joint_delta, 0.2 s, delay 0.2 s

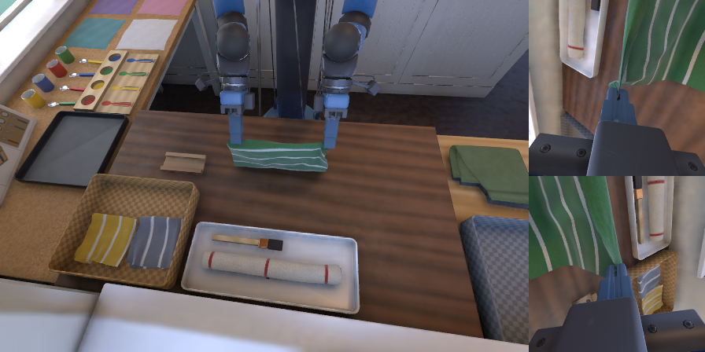R joints -15 11 111 -8 -87 -78, 590 -116 1006, 58 0 -81, 81 1 58, 2. L joints -14 10 112 -8 -88 -78, 588 120 1006, 58 0 -82, -82 -1 -58, 2. Torso joints 736. Base. Camera 987 36 1540, -48 -11 -87, -11 99 -6

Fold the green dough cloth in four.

R513538410511534495498 L512534412508542497498 B500500500
